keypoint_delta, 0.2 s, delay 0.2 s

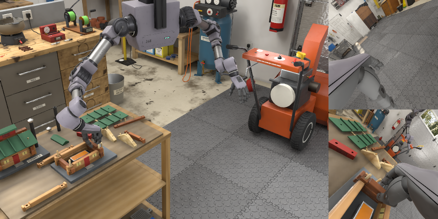R -348 929 1311, 12 99 -8, 67 -2 75, 13, tips 15 32 124, 22 60 125, 5 60 125, -12 43 55, -28 41 51. L 457 976 1880, 0 100 0, -51 0 86, 96, tips 15 12 123, 26 -105 124, 5 -106 125, -16 -106 122, -40 -102 103. Base. Camera 1755, 0 49 87, 100 1 0

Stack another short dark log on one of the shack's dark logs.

R500502500496500498502500504t500500500i500501500m500502500r500499501l500500500 L500500500 B500500500
